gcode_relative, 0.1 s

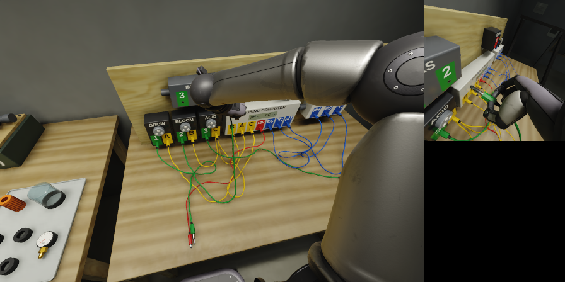R 545 -164 250, 51 4 -86, -5 -100 -7, 3, tips 14 27 90, 15 47 92, 5 38 52, -9 36 47. Base. Head -12 48. Camera 128 -18 603, 66 -14 -74, -21 -98 0

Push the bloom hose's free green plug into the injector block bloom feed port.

G91 G1 X0.0 Y0.0 Z0.0 A0.0 B0.0 C0.0 S0.0
M100 (thumb) -0.9 -5.0 4.0
M100 (index) -1.1 4.0 5.0
M100 (ring) 0.0 1.2 -1.6
